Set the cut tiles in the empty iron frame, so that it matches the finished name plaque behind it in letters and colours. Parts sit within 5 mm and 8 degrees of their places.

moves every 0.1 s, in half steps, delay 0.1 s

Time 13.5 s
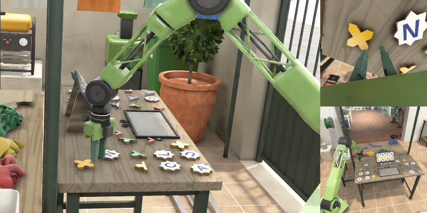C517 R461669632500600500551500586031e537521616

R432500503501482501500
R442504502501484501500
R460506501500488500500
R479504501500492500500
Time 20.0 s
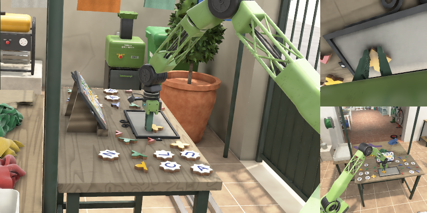C517 R503675733500600500479500598029e563529679

hold
hold
hold
R500478500
R500458497
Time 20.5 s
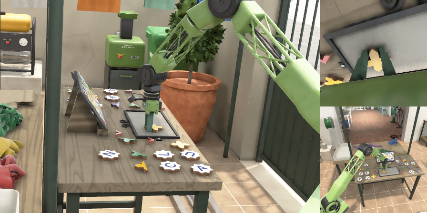C517 R503675733500600500479500598030e563529679

R498460480500496500500
R493478460500490500500
R490486436500486500500
R489488417500480500500
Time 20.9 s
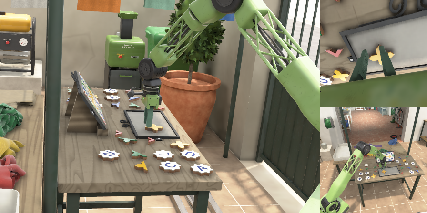C517 R502668726500600500474500597030e564523674

R484496403500476500500
R484500397500474500500
R487498395500474500500
R486500396499474499500
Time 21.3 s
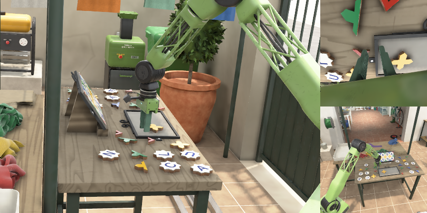C517 R499667705500600501457499590030e562517662

R485500395499474499500
R485502395499474499500
R485502395500472500500
R484502397499472501500
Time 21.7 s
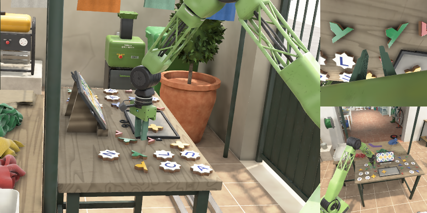C517 R495667679500600501437499578030e557512645

R488504405499476501500
R489508417500478500500
R491508437499484499500
R495508459499488499500
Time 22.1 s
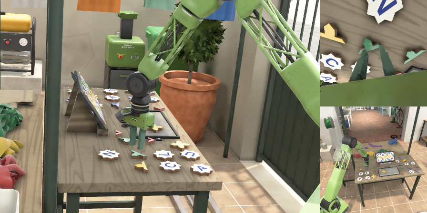C517 R493668662500600501426499567030e554510636

R498506480
R498504491
hold
R499500499
hold
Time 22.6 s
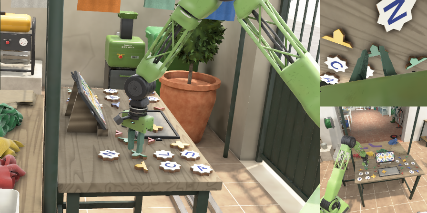C517 R492669658500600500424500565030e553511633

hold
hold
R501518501
R501536501
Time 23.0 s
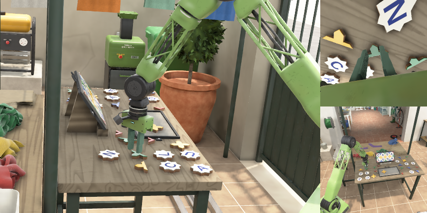C517 R492669658500600500424500565030e553511633

R500536500
R500524500500498500479
R500514500
hold
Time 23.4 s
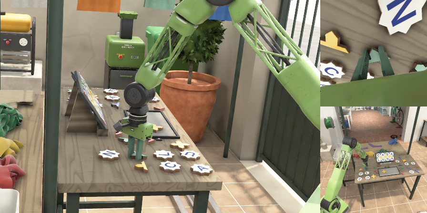C517 R492676658500600500423500564022e549515635

R500504500
hold
hold
R500486500
R501470501500504500500
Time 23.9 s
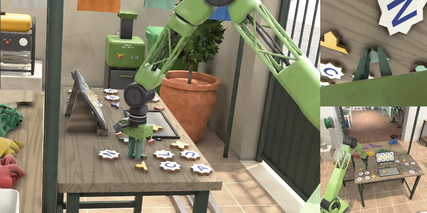C517 R492676658500600500423500564021e549515635

R503460506500514500500
R504460516500528500500
R509458533500544500500
R515458549500558500500
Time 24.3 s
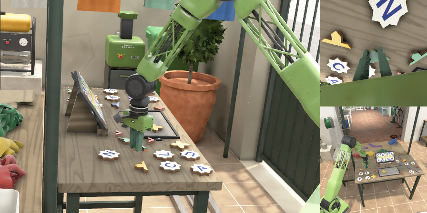C517 R493667660500600500434500575021e553510634

R521472565500568500500
R524484576500574500500
R525494580500576500500
R525498580500578500500
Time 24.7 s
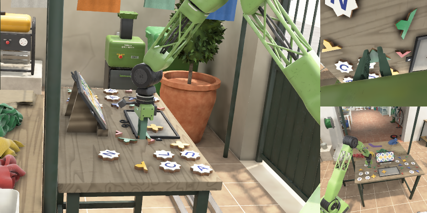C517 R498662677500600500489500599021e561508644

R525500580501578499500
R526500582501576499500
R525500580501576501500
R525500580501578501500
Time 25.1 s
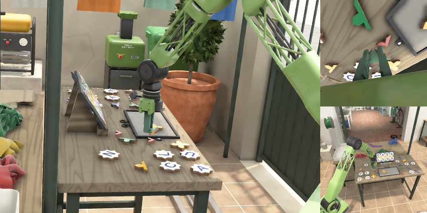C517 R503662693500600500540500592021e564509652

R525502580500578500500
R525504580500576500500
R524504573500572500500
R520504563501566499500
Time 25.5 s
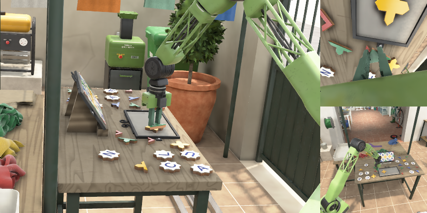C517 R509662713500600500588500548021e569513665

R515506549501550499500
R510504534500534500500
R505502517500518500500
R503502506
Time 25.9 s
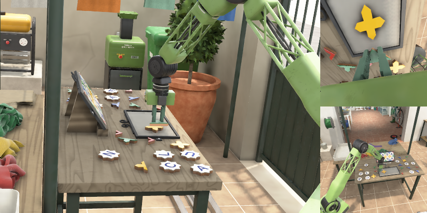C517 R512663720500600500597500522021e570515669

R500502500500502500500
R500500500
hold
hold
hold
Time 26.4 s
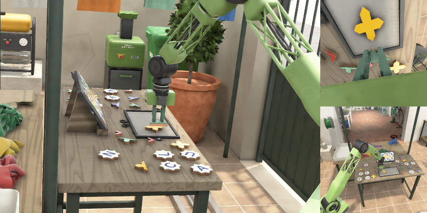C517 R512663721500600500598500521021e570515670

R501520501
R500540503
R499548501500498500500
R500542500
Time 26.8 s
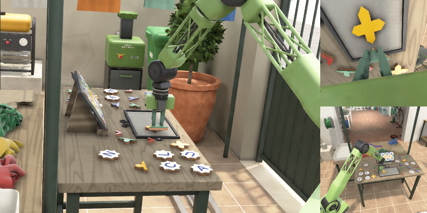C517 R511669721500600500598500521021e569517671

R500530500501500501500
R500518500
hold
hold
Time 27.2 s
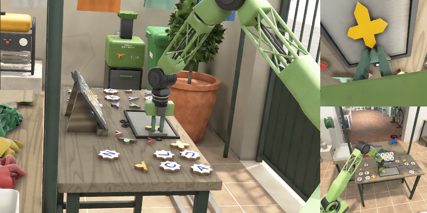C517 R512675721500600500598500521021e566521673

R500500500
hold
R500500500500500500510
R500500500500500500509
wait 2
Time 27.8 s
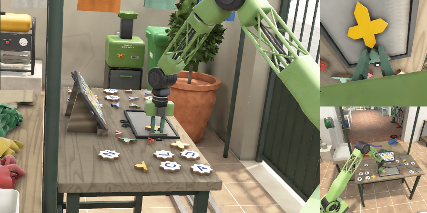C517 R512675721500600500598500521030e566521673

hold
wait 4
R500480500
R499460499
R486460485500504500500
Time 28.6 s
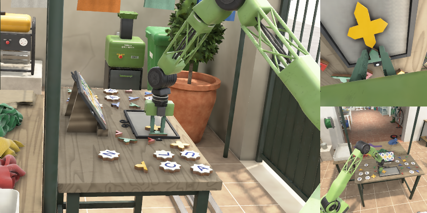C517 R512674721500600500598500521030e567520673

R469476469500510500500
R452488451500516500500
R442490437500520500500
R431498428499522499500
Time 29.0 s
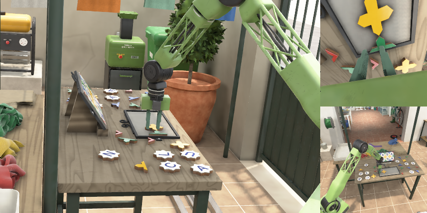C517 R505667714500600500599500514030e565517667

R427502423499524499500
R429504429500524500500
R439508437501522501500
R455510454500516500500
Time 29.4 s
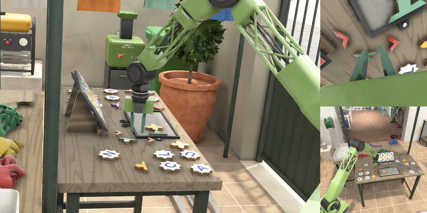C517 R490667698500600500600500497030e556519656

R470508468500510500500
R485506484499506501500
R493504493
hold
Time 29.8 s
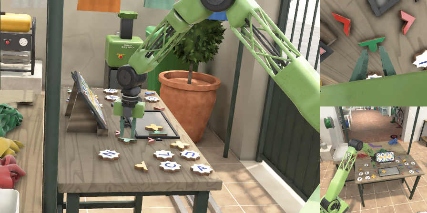C517 R483669691500600500599500487030e551521652

hold
hold
hold
hold
R500518500
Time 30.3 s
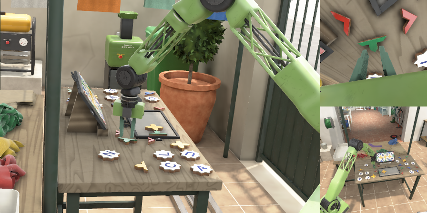C517 R483669691500600500599500487030e551521652

R503534500
R501536501
R500526500500502500479
R500514500
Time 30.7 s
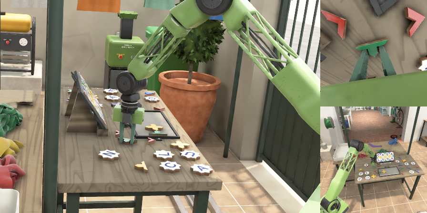C517 R483676691500600500599500487027e548525654

R500506500
hold
hold
R500484500
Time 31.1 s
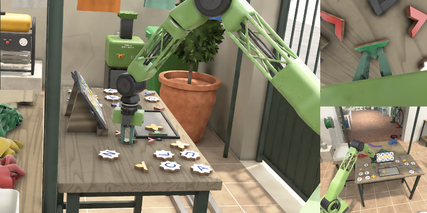C517 R483676691500600500599500486021e548525654

R499466501501496501500
R501458507501486501500
R503460519500474500500
R505462538499456499500
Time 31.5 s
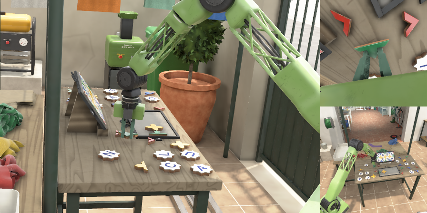C517 R483669692499600500600501494021e551522653

R508460556500442500500
R508472571500436500500
R511486577501432499500
R511498583501430499500
